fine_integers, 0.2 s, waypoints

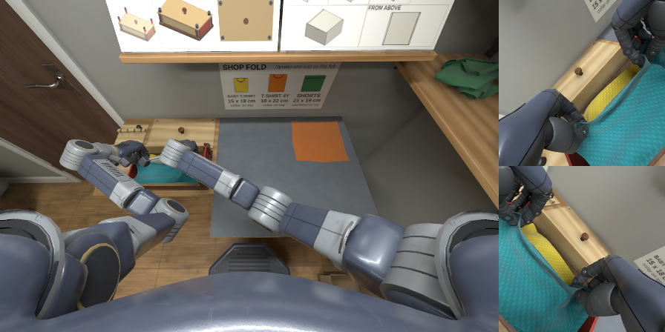R 482 254 99, 0 0 -100, 96 29 0, 0, tips 17 50 121, 30 54 125, 3 53 126, -13 48 122, -28 50 110. L 478 426 100, 0 -1 -100, -97 25 0, 0, tips 15 -47 121, 17 -58 125, 4 -53 124, -12 -50 122, -28 -52 110. Base. Head 0 60. Camera 100 2 724, 50 0 -87, 0 -100 0
48164,25416,9948,-18722,-25211,20,0,1725,5015,12061,2953,5368,12507,327,5321,12561,-1253,4840,12193,-2773,5030,10951,47823,42592,9974,19156,-24850,57,0,1522,-4673,12090,1662,-5765,12537,370,-5323,12403,-1232,-4995,12176,-2795,-5177,10958,0,0,0,11,10484

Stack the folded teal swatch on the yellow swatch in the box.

49738,25394,8869,-18794,-25303,-159,0,2006,7390,10652,1949,3775,11772,428,4317,12032,-1253,4927,12194,-2753,5123,10952,49497,42623,8912,19229,-24945,223,0,1890,-7159,10690,1988,-3642,11618,459,-4557,12053,-1232,-4989,12176,-2792,-5172,10958,11,-24,1,7,10482
